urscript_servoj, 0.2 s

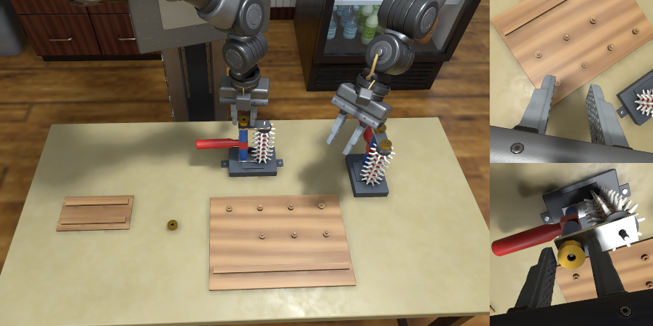R joints 124 -12 -120 115 -44 16 -124, 366 34 943, 0 0 -100, 36 93 0, 33. L joints 113 46 -114 114 -47 7 -79, 545 198 999, 25 -44 -86, -87 -50 0, 32. Torso joints 706. Base. Camera 1020 -176 1672, -57 19 -80, 29 96 2
servoj([2.1560, -0.2145, -2.0885, 2.0134, -0.7600, 0.2724, -2.1606]) # right
rq_move(179) # right
servoj([1.9660, 0.7962, -1.9838, 1.9931, -0.8183, 0.1145, -1.3705]) # left
rq_move(180) # left
set_torso([0.706])
set_base([0.000, 0.000, 0.0000])

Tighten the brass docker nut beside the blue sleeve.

servoj([2.1570, -0.2174, -2.0872, 2.0138, -0.7621, 0.2717, -2.1563]) # right
servoj([1.9665, 0.7972, -1.9837, 1.9942, -0.8184, 0.1143, -1.3704]) # left
set_base([0.000, 0.000, 0.0004])
